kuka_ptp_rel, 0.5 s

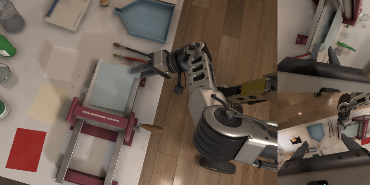R joints 129 23 -110 74 -56 97 -134, 482 -129 1167, 0 0 -100, 0 100 0, 110. L joints 92 6 -124 93 38 -77 33, 543 42 868, 76 20 -62, 60 16 78, 30. Torso joints 404. Camera 496 346 1593, 4 -31 -95, -97 -26 5

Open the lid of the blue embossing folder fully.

L: PTP_REL {A1 7.05, A2 3.17, A3 3.04, A4 -0.90, A5 3.49, A6 5.31, A7 -8.80}
L: GRIP(30.3)
